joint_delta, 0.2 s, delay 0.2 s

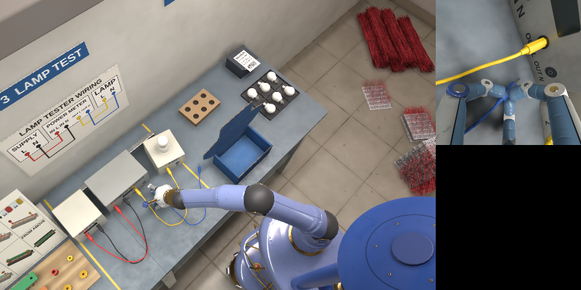R joints -52 46 -7 91 -43 15 126, 542 434 7, 53 22 -82, 71 -65 28, 8, tips 0 -14 132, 8 4 129, -11 8 132. Torso joints 457. Base. Camera 68 539 1437, 33 -29 -90, -54 -84 7

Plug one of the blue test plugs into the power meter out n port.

R517472525500512529471492t500503498i502501502m502494497 B500500500
